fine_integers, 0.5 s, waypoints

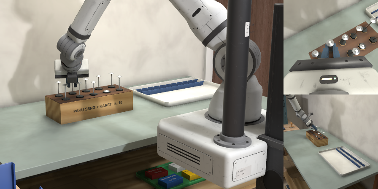R 638 205 113, 64 -32 -70, -45 -90 0, 12. Base. Camera -813 948 506, 78 -56 -26, -58 -81 0
63810,20475,11279,26719,-6271,11197,1187,0,0,0

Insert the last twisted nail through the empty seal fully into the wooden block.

62922,20928,12434,26743,-6286,11172,25,15,0,0
